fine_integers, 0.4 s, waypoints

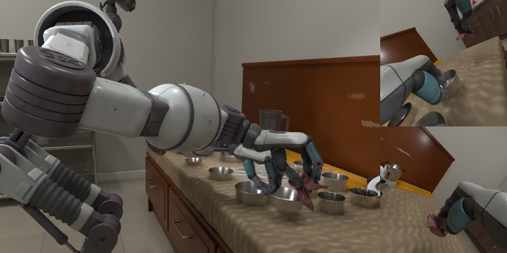R 689 -473 756, 47 -18 -86, 81 -30 51, 0, tips 19 39 152, 29 57 153, 6 58 153. L 683 -237 644, 31 -27 -91, -69 60 -41, 0, tips 22 -47 152, 30 -66 154, 6 -68 154. Base. Camera 278 -1213 1012, 14 98 -16, 99 -14 1
68943,-47263,75550,21991,15214,4098,0,1894,3936,15224,2944,5726,15308,608,5828,15313,68254,-23668,64443,-12119,26508,-5633,0,2169,-4676,15227,2961,-6631,15371,590,-6767,15403,0,0,0

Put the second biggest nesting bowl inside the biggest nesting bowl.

68929,-47233,75584,21989,15206,4091,0,2447,6464,14355,2849,4231,14616,675,5157,14936,65512,-15755,68349,-12124,26507,-5628,0,2411,-6937,14374,2918,-5079,14716,640,-5919,15055,-1,8,-3
